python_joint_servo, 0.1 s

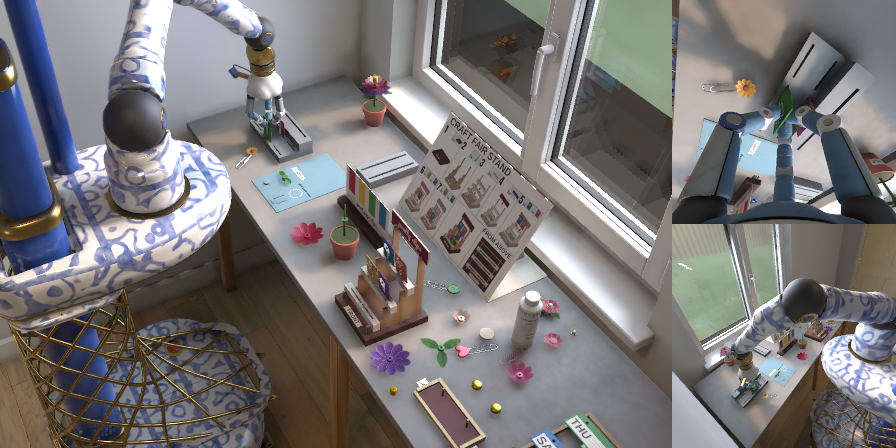R joints -64 65 -35 88 49 42 7, 461 332 71, 3 0 -100, 100 0 3, 2, tips 0 -12 146, 6 4 145, -6 4 145. Torso joints 502. Base. Camera -213 -1244 1320, 35 64 -69, 88 -48 0
arm.servo_j([-1.116, 1.131, -0.617, 1.538, 0.851, 0.733, 0.125])
arm.gripper.move(0.002)
arm.move_thumb(0.000, -0.012, 0.146)
arm.move_index(0.006, 0.004, 0.145)
arm.move_middle(-0.006, 0.004, 0.145)
torso.move(0.502)
base.move(0.000, 0.000, 0.000)

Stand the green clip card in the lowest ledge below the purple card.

arm.servo_j([-1.120, 1.116, -0.624, 1.544, 0.842, 0.742, 0.130])
arm.gripper.move(0.000)
arm.move_thumb(0.000, -0.001, 0.141)
arm.move_index(-0.004, -0.003, 0.138)
arm.move_middle(0.005, -0.003, 0.138)
